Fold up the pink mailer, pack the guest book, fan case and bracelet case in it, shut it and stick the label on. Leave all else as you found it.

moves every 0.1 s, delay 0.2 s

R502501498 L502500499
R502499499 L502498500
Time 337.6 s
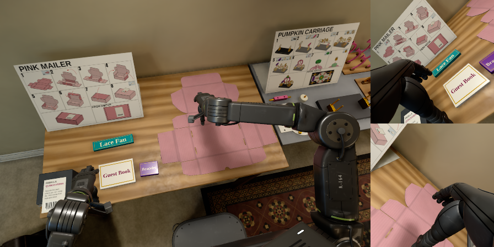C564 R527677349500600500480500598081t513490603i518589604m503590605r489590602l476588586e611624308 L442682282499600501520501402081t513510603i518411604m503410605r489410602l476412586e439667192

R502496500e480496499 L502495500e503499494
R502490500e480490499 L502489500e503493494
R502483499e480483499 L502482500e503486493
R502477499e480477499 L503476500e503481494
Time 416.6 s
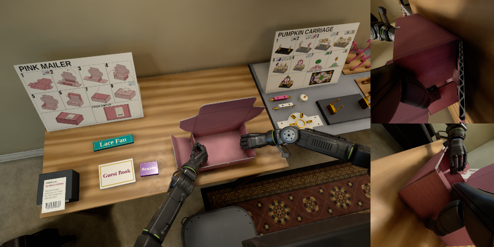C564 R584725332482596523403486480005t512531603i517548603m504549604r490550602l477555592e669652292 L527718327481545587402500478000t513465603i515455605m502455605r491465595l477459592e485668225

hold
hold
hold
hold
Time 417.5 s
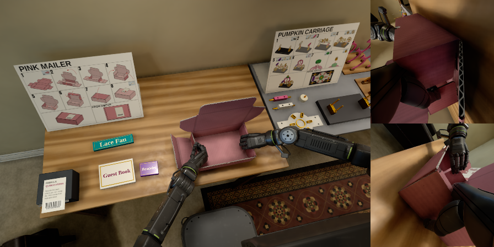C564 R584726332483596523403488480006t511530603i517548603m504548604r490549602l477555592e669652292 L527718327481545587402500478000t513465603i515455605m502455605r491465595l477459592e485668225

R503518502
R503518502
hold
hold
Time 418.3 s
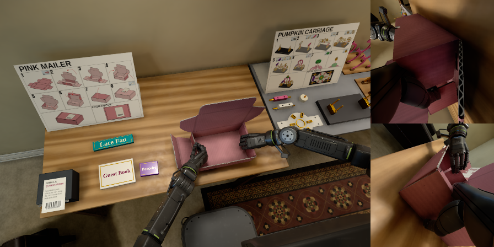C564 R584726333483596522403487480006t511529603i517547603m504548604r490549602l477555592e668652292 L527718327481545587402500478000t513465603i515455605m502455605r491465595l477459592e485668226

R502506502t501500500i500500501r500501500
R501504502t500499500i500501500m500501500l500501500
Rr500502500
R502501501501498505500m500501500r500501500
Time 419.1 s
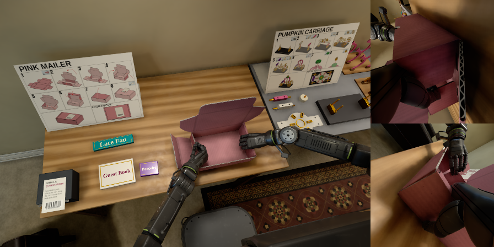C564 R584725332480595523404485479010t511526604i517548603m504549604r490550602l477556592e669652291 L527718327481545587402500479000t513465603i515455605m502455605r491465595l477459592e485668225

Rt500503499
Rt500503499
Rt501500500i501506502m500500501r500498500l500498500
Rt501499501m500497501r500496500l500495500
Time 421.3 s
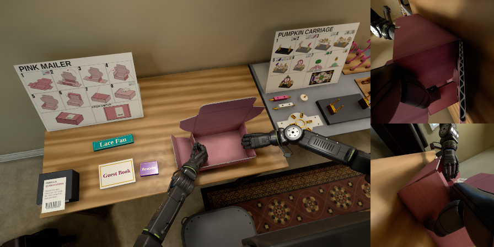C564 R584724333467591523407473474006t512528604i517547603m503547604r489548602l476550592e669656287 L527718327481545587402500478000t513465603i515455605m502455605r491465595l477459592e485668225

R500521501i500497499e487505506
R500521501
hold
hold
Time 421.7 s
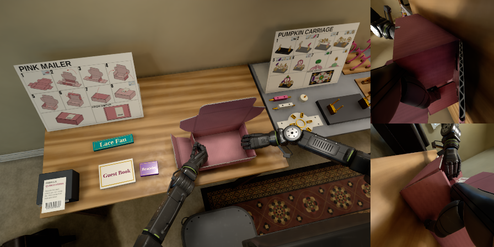C564 R584725332468592523407474474005t510529603i517547603m503547604r489548602l476551592e668656287 L527718327481546587402500478000t513465603i515455605m502455605r491465595l477459592e485667226

Rt504514496l501498499
hold
hold
R500517501t505521492i500494498m501496498l501499500 L499507502496499500500t501488495i501508497m501503498r499496503
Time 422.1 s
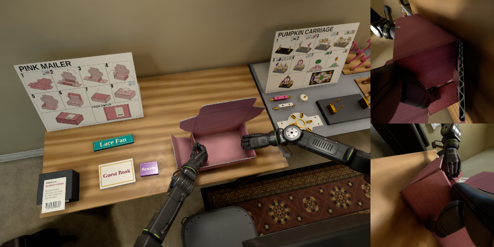C564 R584725332468592522407474474005t510529603i517547603m503547604r489548602l476550592e668655288 L527718327481546587402500478000t513465603i515455605m502455605r491465595l477459592e485667226

R500516501t506522491r500497499 L497506502492499499500t500499500i500501500m500501500r500499500
R500515501 L496506502489498498500t500501500i500499500m500499500l500499500
R500514501i500494497m500496498 L495505502488498498500
L496505502490498499500t500499499i500499500m500499500r500497502l500498500
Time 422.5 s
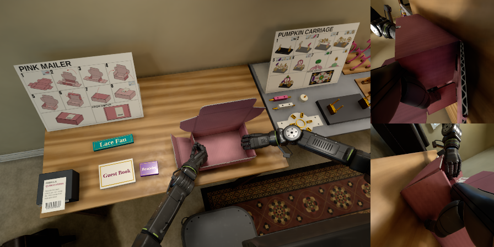C564 R584725332468592522407474474005t510529603i517546603m504547604r489548602l476551592e668655288 L527718326480548585402500478000t513466604i515454606m503455605r491466595l477459592e484667226

Lt500499499i499498500m500498500r500496503l500498500
Lt500505499i500492500m500493500r499491505l500490500
Lt500512500i501489500m500489500r498477508l500484500
Li502491500r498474509
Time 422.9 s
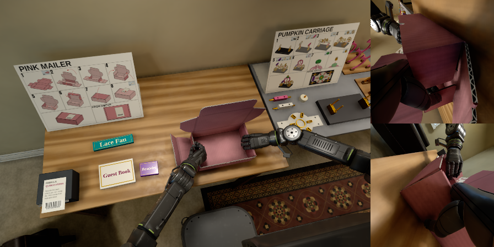C564 R584725332468592522407474474005t510529603i518546603m504547604r489548602l476551592e668655288 L525718326480557580403499476004t513469604i514453605m503453605r491466593l477456592e480665229

Lt500506501i502495500r499476507
Li502500499m501499500r499480505l500497500
L500505504497500500500m501502500r499478504
L500495505491500497500i502506499m501504499r499478505
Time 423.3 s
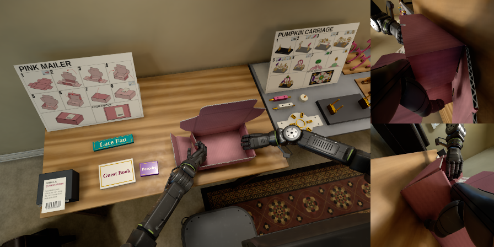C564 R584725332469592522407475474005t510529603i518547603m504547604r489547602l476551592e668655288 L525718326480557580403500476028t513480604i516438606m502439606r490451598l477441592e480665229

L500483506485501495500i502508499m501506499r499477505
L501472506479501493500i501510499m501507498r499479505
L501467505476501492500i500505499m500504499r500493502
L501464502475501491500i499499500m499500500r500509500
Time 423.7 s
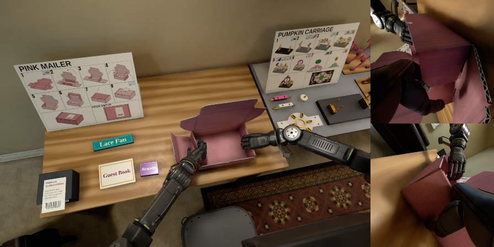C564 R584725332469592522407475474005t510529603i518547603m504547604r489547602l476551592e668655288 L525716326482562576403501476027t513480605i518440605m503440606r489437601l476441592e477662232

L500465501475501491500r500512499
L498467500476502491500r500510499
L494471498477502490500m500499500r500506499
L487476493482501487500
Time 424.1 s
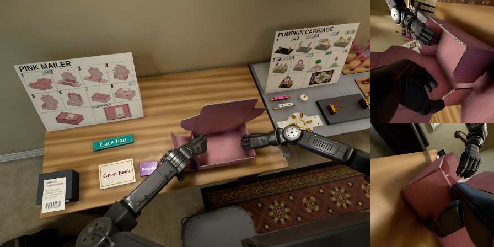C564 R584725332468592522407474474005t510530603i518547603m504547604r489547602l476550592e668655288 L525704327491582556403505476024t513480605i518443605m503443605r489438602l476441592e466649244

L479481488486500485500
L467486483490498482500
L457490480491496480500
L451492479491495478500
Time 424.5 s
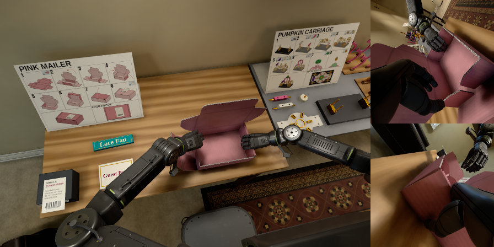C564 R584725332468592522407474474004t510530603i518547603m504547604r489547602l476550592e669655288 L520697324504592540404514475025t513480605i518443605m503443605r489442602l476441592e460637248

L450494479492495478500
L456499482494495480500
L462506485497495482500
L469518489501494483500e506517475
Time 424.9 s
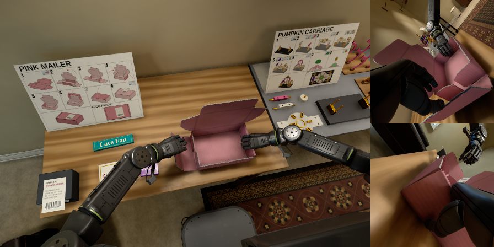C564 R584725332468592522407474474005t510530603i518547603m504547604r489547602l476550592e668655288 L505694316523592533411533469025t513480605i518443605m503442605r489442602l476441592e454631237

L474529492503493485500e514532478
L485539496504494488500e522544484
L496545498503496491500i500499500m500499500r500499500l500499500e529551491
L505547500502498494500e533551497
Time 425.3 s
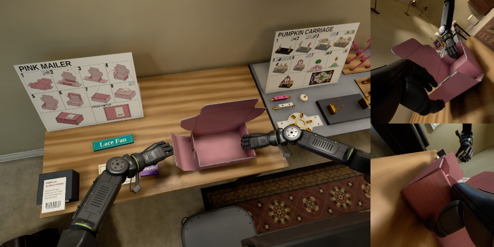C564 R584725332468592522407474474005t510530603i518547603m504547604r489547602l476550592e668655288 L495699312537586536421549464025t513480605i518443605m503442605r489442602l476441592e455634229

L510545501501499496500t500501500i500498500m500498500r500498500l500498500e533545503
L513536503500501498500
L516527504500503499500t500503500i500497500m500497500r500498500l500497500
L517515506501504500500r500498500
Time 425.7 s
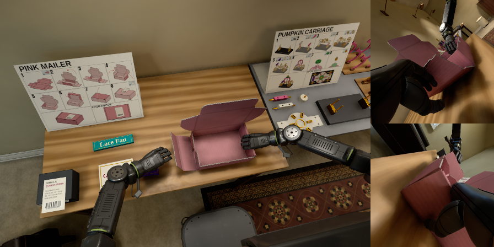C564 R584725332468592522407474474004t510530603i518547603m504547604r489547602l476550592e668655288 L496713312543581539426556464026t513480605i518441605m503441605r489441602l476439592e464649227

L517506506501504499500t500503500i500498500r500498500l500498500
L519495507503505498500t500504500i500497500m500497500r500496500l501496500
L521487508505506496500t500502500r500497500l501497500
L526481510507507495500t500504500i500496500m500496500r500496500l500496500
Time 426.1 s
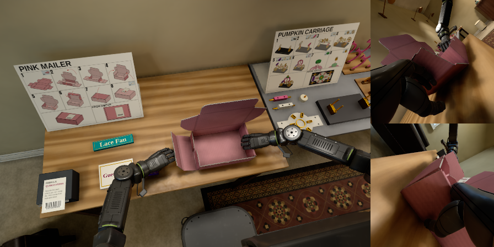C564 R584725332468592522407474474004t510530603i518547603m504547604r489547602l476550592e668655288 L501717313545580539425558467032t513483605i518438605m503438605r489438602l476436592e470655230

L531480511507507494500t500502500i500498500r501498500l500498500
L537483511508506493500t500503500i500497500m501496500r501497500l500497500
R500514500501500500500 L542487511508505493500t500502500r500498500e512511508
L547492511508502494500i500496501e515513506
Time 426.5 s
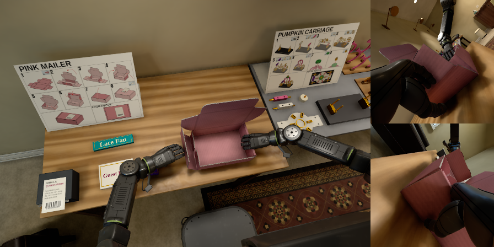C564 R584725332468592522407474474004t510530603i518547603m504547604r489547602l476550592e668655288 L509711316552575541426564477039t513486605i518436605m503434605r490434602l477432592e471657232

L547496510506500496500
L540500508503499502500
L531503505500499509500
R501514501 L520504504497500515500i500498500
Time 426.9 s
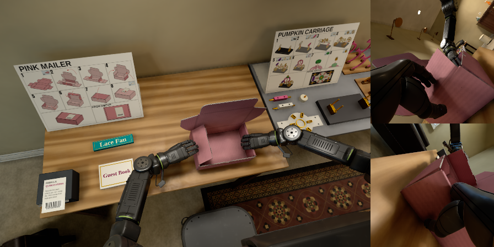C564 R584725332468592523407474474005t510530603i518547603m504547604r489547602l476550592e668655288 L521708319557568545430569484043t513488605i517433606m504432605r489432602l477430592e476661234

L513505503496501518500
L509506502495501520500
L507507502495501519500t500499500i501502500m499502501r500502500l500501500
L505509502495501516500t500496499i501501499m500501500l500502500
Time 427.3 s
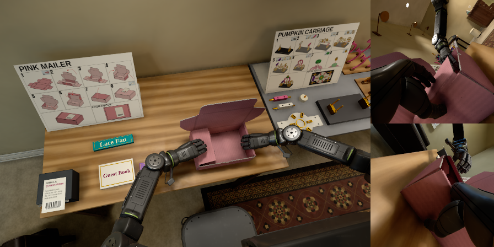C564 R584725332469592523407475474005t510530603i518547603m504547604r489547602l476550592e668655288 L528709321549575544422560483044t513488605i517431606m504432605r489432602l477430592e475660236

L503512502496501512500t500490499i500504500m500502500r500503500l500504500
L502514502496501508500t500492499i500503500r500503500l500504500e494494506
L502515502496501507500i500505500m500502500r500504500l500504500
L502516502496501507500t502495499i500506499m500503499
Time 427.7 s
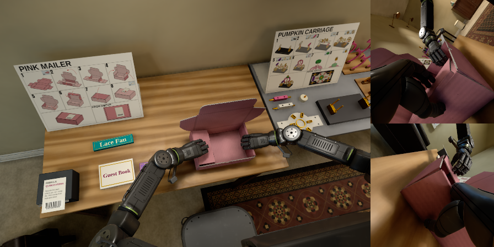C564 R584725332469592523407475474005t510530603i518547603m504547604r489547602l476550592e668655288 L529712321534586539412543481038t512484604i517431605m504434605r489435602l477434592e471656240

L502516502496501507500t502495500r500503500l500502500
L502517501496501506500t502495500m500502500l500502500
L501516501496501505500
L501512501497501504500t502495499i500503500m500502500r500502500l500502500
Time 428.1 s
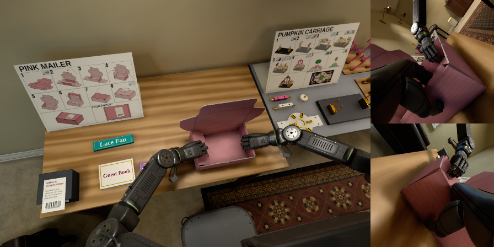C564 R584725333469592523407475474005t510530603i518547603m504547604r489547602l476550592e669655288 L529716321528589535409536481032t512481604i517436605m504436604r489439602l477437592e471655243

Lt502494499i500504500m500503500r500501500
Lt502493499i500504500m500504500l500502500
Lt501492499i500504500r500502500
Lt501491498i500505499m500504499r500501500l500502500
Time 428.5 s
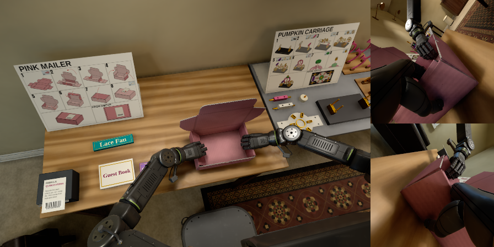C564 R584725333469592523407475474005t510530603i518547603m504547604r489547602l476550592e669655288 L528719321525591533407532480027t513478603i517438605m504438605r489440602l477439592e471655245

Lt502490498i500505499m500504499r500501500l500502500
Lt502489497i500505499m500504499r500501500
Lt502488497i500505499m500504499l500502500
Lt502486496i500506499m500504499r500502500
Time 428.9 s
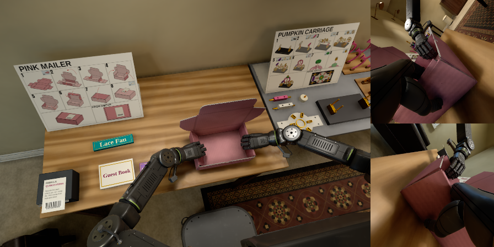C564 R584725333469592523407475474005t510530603i518547603m504547604r489547602l476550592e669655288 L528719321524591533407532480023t512476603i517441604m504441605r489441602l477441592e471655245

L504503502500501500500t503485496m500504499
L503504502501503501500t503484496i500506499m500505499r500502500
L502505502502504501500t503483495i500507499r500502499
L501506502502504502500t503483494m500505498r500503499
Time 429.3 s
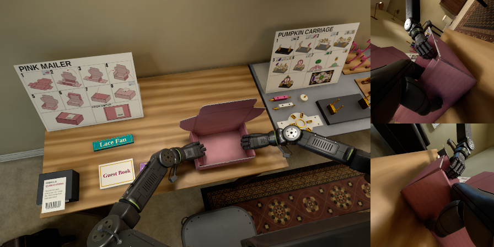C564 R584725333469592523407475474005t510530603i518547603m504547604r489547602l476550592e669655288 L528719321524591533407532481021t512475603i517442604m504442605r489442602l477443592e471655245

L500507503501504503500t502483494i500508498m500506498
L499508503501503503500t502484495i500509498
L500509503500503502500t502486496
L500510503
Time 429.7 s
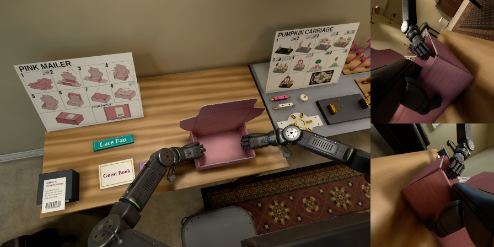C564 R584725332469592523407475474005t510530603i518547603m504547604r489547602l476550592e669655288 L527720321523591534405529486017t513472602i517442605m503442605r489443602l477443592e471655246

L501511503499502501500
L502512503t501490497m500506498r501503499
L503512504
hold
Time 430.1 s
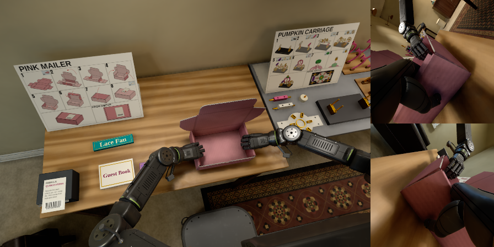C564 R584725332469592523407475474005t510530603i518547603m504547604r489547602l476550592e668655288 L526721321523591534405528488013t513469602i518443605m503443604r489443601l477443592e472655246

hold
hold
hold
L503503502t501489496i500509497m500506498
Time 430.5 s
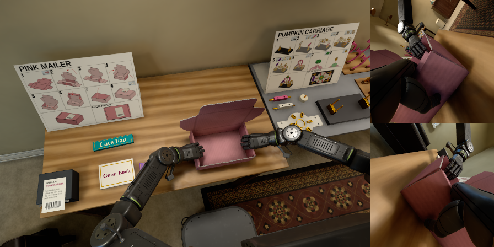C564 R584725332469592523407475474005t510530603i518547603m504547604r489547602l476550592e668655288 L526722321522591534405528488012t513469602i518444604m503444604r490444601l477443592e473655247

L503500502t502487496i500510497r500503500
Lt502485495i499512497m501508498
Ll500503500
Lt502484494r500503499
Lr500504499
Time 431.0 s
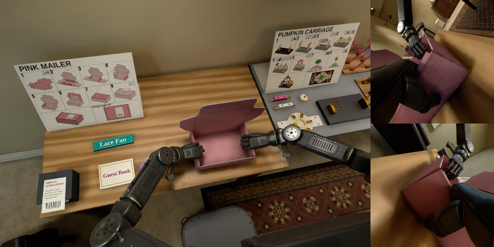C564 R584725333469592523407475474005t510530603i518547603m504547604r489547602l476550592e669655288 L526722321522592533405527488011t513469602i518445604m503445604r490445601l477443592e472655247

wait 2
L503504502
L503507502500500500500t501486495i500509497l501501499
L503509502i500508497
L503512502t501487495
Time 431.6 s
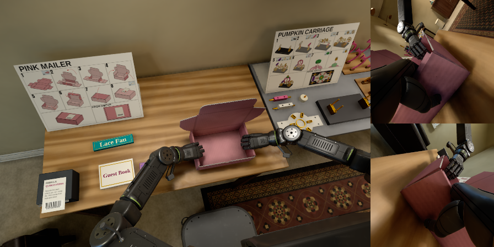C564 R584725333469592523407475474005t510530603i518547603m504547604r489547602l476550592e669655288 L526722321522592533404527489011t513469603i517446605m504446604r490446601l476445592e472655247

L503514502t501488496m500505498
L503515502499500501500t502486494i500507498m500503499r500501500l500501500
L504516502
L504516502
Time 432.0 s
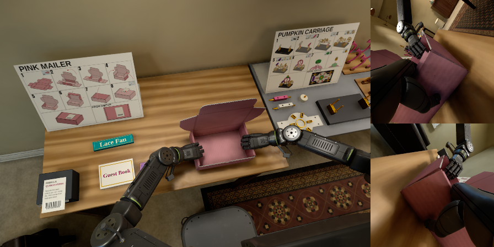C564 R584725332469592523407475474005t510530603i518547603m504547604r489547602l476550592e668655288 L526722321522591534404527489009t512468602i517447604m504447604r490446601l477445592e473656247

L504516502
hold
Lt503488497i500505499
Lr500501500
